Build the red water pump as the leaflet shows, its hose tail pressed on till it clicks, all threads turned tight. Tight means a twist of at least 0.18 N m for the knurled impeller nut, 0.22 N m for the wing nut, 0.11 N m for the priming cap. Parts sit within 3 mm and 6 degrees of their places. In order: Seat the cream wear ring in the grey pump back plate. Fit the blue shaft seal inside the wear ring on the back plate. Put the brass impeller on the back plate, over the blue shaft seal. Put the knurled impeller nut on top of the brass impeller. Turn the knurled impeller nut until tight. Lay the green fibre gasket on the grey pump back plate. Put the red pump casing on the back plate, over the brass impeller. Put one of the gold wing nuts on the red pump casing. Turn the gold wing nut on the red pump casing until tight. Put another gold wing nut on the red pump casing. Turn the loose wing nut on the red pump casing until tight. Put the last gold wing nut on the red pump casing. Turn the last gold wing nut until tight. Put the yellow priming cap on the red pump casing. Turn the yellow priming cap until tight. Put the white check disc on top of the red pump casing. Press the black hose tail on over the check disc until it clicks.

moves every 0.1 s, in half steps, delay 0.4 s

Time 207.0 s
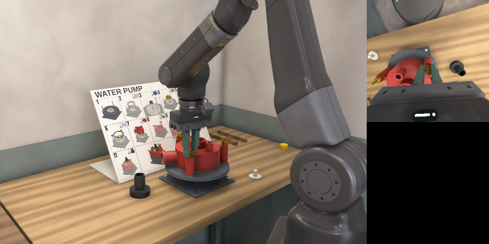C516 R509595484500600500410500456016e542469429

R501498502500614500500
R501498502500602500500
R503498500502580499500
R503498500502552499500
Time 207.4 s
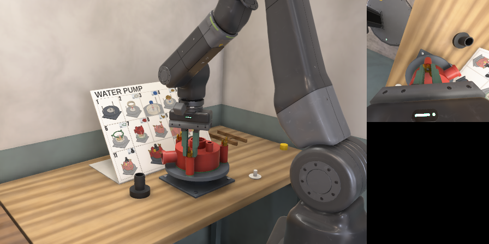C516 R509595484500600499407500537016e542469429

R503498500500526500500
hold
hold
R503498500500506500537
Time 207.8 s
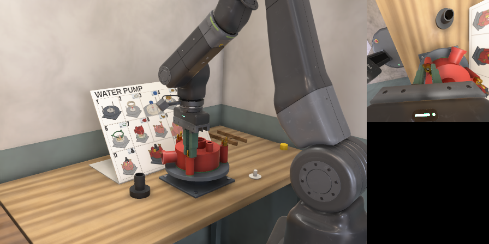C516 R509595484500600500449500586016e542469429

hold
hold
hold
hold
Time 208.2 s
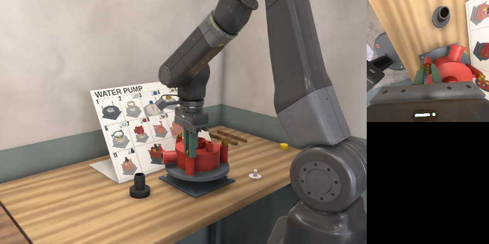C516 R509595484500600500453500588016e542469429

R499500498
R499496498
R502476499
R508456504503494500500
